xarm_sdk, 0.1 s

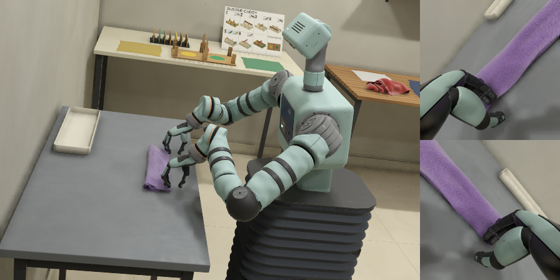R 444 -142 19, 0 0 -100, 100 0 0, 23, tips 13 21 105, 18 57 105, 4 57 105. L 447 104 18, 0 0 -100, -100 0 0, 23, tips 12 -22 104, 18 -57 105, 3 -57 105. Base. Camera 583 1605 811, -13 -91 -38, -98 8 16
right.set_servo_cartesian([444.3, -142.5, 18.6, 179.7, 0.1, 89.8])
right.set_gripper_position(239)
right.move_thumb(12.9, 21.5, 104.5)
right.move_index(17.8, 56.6, 105.4)
right.move_middle(3.5, 57.0, 105.2)
left.set_servo_cartesian([447.5, 104.2, 18.4, -179.8, -0.2, -89.9])
left.set_gripper_position(239)
left.move_thumb(12.5, -21.9, 104.2)
left.move_index(17.5, -57.0, 105.3)
left.move_middle(3.5, -57.1, 105.3)
base.move(0.0, 0.0, 0.0)

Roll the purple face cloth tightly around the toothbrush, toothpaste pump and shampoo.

right.set_servo_cartesian([429.7, -142.5, 33.2, 180.0, 0.2, 89.8])
right.set_gripper_position(243)
right.move_thumb(12.8, 20.0, 104.5)
right.move_index(17.7, 57.4, 105.5)
right.move_middle(3.5, 58.5, 105.2)
left.set_servo_cartesian([433.1, 103.9, 33.4, -179.9, -0.1, -89.9])
left.set_gripper_position(248)
left.move_thumb(12.5, -19.9, 104.2)
left.move_index(17.2, -57.6, 104.9)
left.move_middle(3.5, -58.7, 105.3)
